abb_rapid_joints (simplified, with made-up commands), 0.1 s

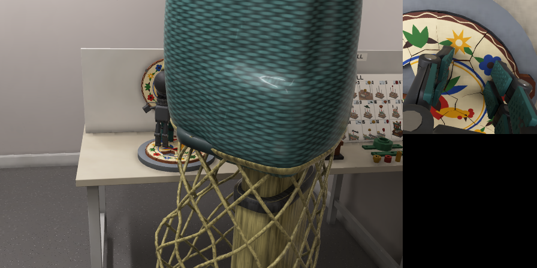R joints 102 45 25 126 -124 -41 72, 472 -282 45, 0 0 -100, 33 -94 0, 51. Torso joints 838. Base. Camera -551 992 711, 52 -77 -36, -82 -57 4
MoveAbsJ [102.2,45.5,24.8,125.8,-123.9,-40.7,71.6], v10, fine, tool0;
g_MoveTo 51.2;
Set_torso [838.2];
Set_base [0.0,0.0,0.0];

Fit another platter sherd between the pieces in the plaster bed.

MoveAbsJ [102.2,45.5,24.7,125.8,-123.9,-40.7,71.5], v10, fine, tool0;
g_MoveTo 60.1;
